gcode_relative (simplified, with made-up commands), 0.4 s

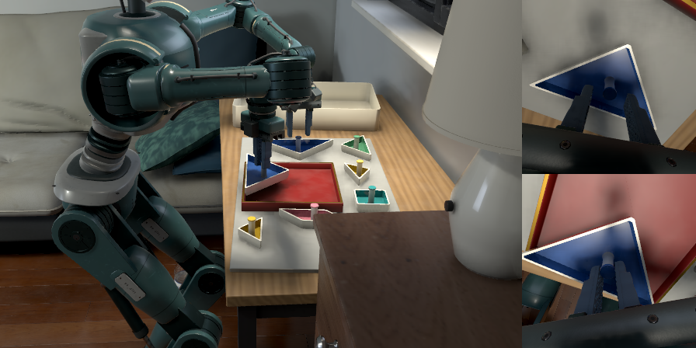R 305 19 83, 1 0 -100, 67 -74 1, 17. L 400 260 72, 0 0 -100, -97 -24 0, 40. Base. Camera 340 -1382 695, -2 91 -42, 100 3 1

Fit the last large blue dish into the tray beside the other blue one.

T1 G91 G1 X-0.7 Y-0.1 Z-2.4 A0.0 B0.0 C0.0 S0.0
T2 G91 G1 X0.0 Y-0.5 Z-0.5
